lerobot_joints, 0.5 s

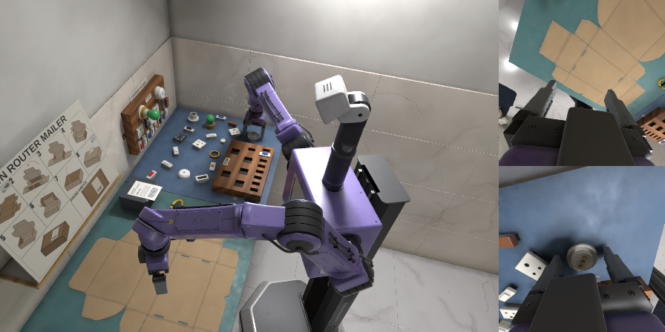R joints 142 49 -74 90 52 -49 17, 118 -718 27, 0 0 -100, -91 41 0, 80. L joints 148 2 19 80 12 -83 44, 554 140 273, 0 0 -100, 0 -100 0, 94. Torso joints 723. Base. Camera 473 655 1162, -18 -70 -69, -98 18 7
{"right_j1.pos": 142.0, "right_j2.pos": 48.6, "right_j3.pos": -73.9, "right_j4.pos": 89.9, "right_j5.pos": 52.3, "right_j6.pos": -49.3, "right_j7.pos": 17.4, "right_grip.pos": 85, "left_j1.pos": 148.1, "left_j2.pos": 1.6, "left_j3.pos": 19.1, "left_j4.pos": 80.5, "left_j5.pos": 11.8, "left_j6.pos": -82.8, "left_j7.pos": 43.6, "left_grip.pos": 100, "t1.pos": 723.0, "forward.pos": 0.0, "left.pos": 0.0, "turn_left.pos": 0.0}

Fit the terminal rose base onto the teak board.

{"right_j1.pos": 141.9, "right_j2.pos": 48.7, "right_j3.pos": -73.8, "right_j4.pos": 89.9, "right_j5.pos": 52.3, "right_j6.pos": -49.1, "right_j7.pos": 17.4, "right_grip.pos": 47, "left_j1.pos": 148.1, "left_j2.pos": 1.6, "left_j3.pos": 19.1, "left_j4.pos": 80.5, "left_j5.pos": 11.8, "left_j6.pos": -82.8, "left_j7.pos": 43.6, "left_grip.pos": 100, "t1.pos": 723.0, "forward.pos": 0.1, "left.pos": 0.0, "turn_left.pos": 0.0}
